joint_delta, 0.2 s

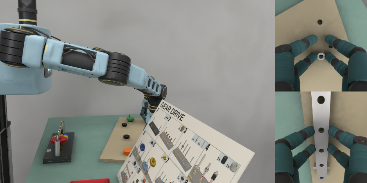R joints 80 5 -108 52 -86 69 66, 551 -36 36, 0 0 -100, -96 29 0, 19, tips 19 -17 130, 19 18 131, -19 18 130, -19 -17 131. L joints 83 24 -118 46 -83 61 -18, 625 284 33, 11 13 -99, 74 -68 0, 11, tips 19 14 131, 19 -14 131, -19 -15 132, -19 15 131. Torso joints 732. Base. Camera 241 -950 424, 24 96 -17, 97 -23 3

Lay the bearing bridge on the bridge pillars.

R503501501504500502502485t500510496i500484494m500486494r500515494 L505502499506499502503501t500500500i500500500m500500500r500500500 B500500500
